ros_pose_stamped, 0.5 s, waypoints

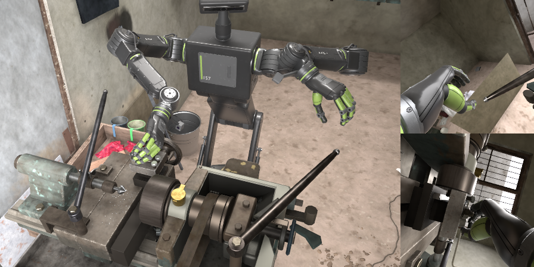R 661 -80 1169, 71 -58 -40, 67 73 13, 8, tips 15 32 125, 21 71 126, 5 41 112, -12 92 122, -27 92 108. L 442 468 1274, 18 38 -91, -40 -81 -42, 47, tips 15 -16 124, 21 -77 125, 3 -78 125, -12 -79 122, -27 -80 109. Camera 1326 412 1940, -70 -29 -66, -35 94 -4
right_pose: {position: {x: 0.6612, y: -0.0802, z: 1.1693}, orientation: {x: 0.336, y: 0.767, z: -0.147, w: 0.527}}
right_gripper: {position: 0.0084}
right_thumb: {thumb_x: 0.0150, thumb_y: 0.0325, thumb_z: 0.1248}
right_index: {index_x: 0.0212, index_y: 0.0706, index_z: 0.1257}
right_middle: {middle_x: 0.0048, middle_y: 0.0412, middle_z: 0.1115}
right_ring: {ring_x: -0.0125, ring_y: 0.0916, ring_z: 0.1219}
right_little: {little_x: -0.0270, little_y: 0.0916, little_z: 0.1083}
left_pose: {position: {x: 0.4416, y: 0.4681, z: 1.2738}, orientation: {x: -0.951, y: 0.222, z: -0.046, w: 0.211}}
left_gripper: {position: 0.0468}
left_thumb: {thumb_x: 0.0153, thumb_y: -0.0159, thumb_z: 0.1242}
left_index: {index_x: 0.0207, index_y: -0.0775, index_z: 0.1254}
left_middle: {middle_x: 0.0035, middle_y: -0.0778, middle_z: 0.1250}
left_ring: {ring_x: -0.0124, ring_y: -0.0787, ring_z: 0.1218}
left_little: {little_x: -0.0274, little_y: -0.0803, little_z: 0.1092}

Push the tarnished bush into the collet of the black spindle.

right_pose: {position: {x: 0.6606, y: -0.0802, z: 1.1695}, orientation: {x: 0.337, y: 0.768, z: -0.148, w: 0.524}}
right_gripper: {position: 0.0000}
right_thumb: {thumb_x: 0.0165, thumb_y: 0.0459, thumb_z: 0.1209}
right_index: {index_x: 0.0202, index_y: 0.0576, index_z: 0.1237}
right_middle: {middle_x: 0.0049, middle_y: 0.0413, middle_z: 0.1116}
right_ring: {ring_x: -0.0125, ring_y: 0.0915, ring_z: 0.1218}
right_little: {little_x: -0.0278, little_y: 0.0913, little_z: 0.1084}
left_pose: {position: {x: 0.4417, y: 0.4681, z: 1.2738}, orientation: {x: -0.952, y: 0.217, z: -0.047, w: 0.212}}
left_thumb: {thumb_x: 0.0155, thumb_y: -0.0160, thumb_z: 0.1244}
left_index: {index_x: 0.0215, index_y: -0.0776, index_z: 0.1251}
left_middle: {middle_x: 0.0035, middle_y: -0.0782, middle_z: 0.1251}
left_ring: {ring_x: -0.0124, ring_y: -0.0785, ring_z: 0.1218}
left_little: {little_x: -0.0276, little_y: -0.0803, little_z: 0.1090}
